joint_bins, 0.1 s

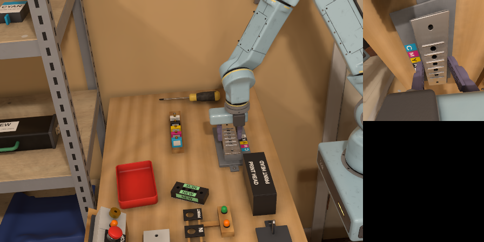R joints 43 27 37 130 -40 37 -82, 428 -84 903, 0 0 -100, 100 0 0, 44. Torso joints 496. Base. Camera 592 1047 1755, -1 -82 -57, -100 5 -7

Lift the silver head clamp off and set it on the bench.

128 128 128 128 128 128 128 120 128 128 128 128
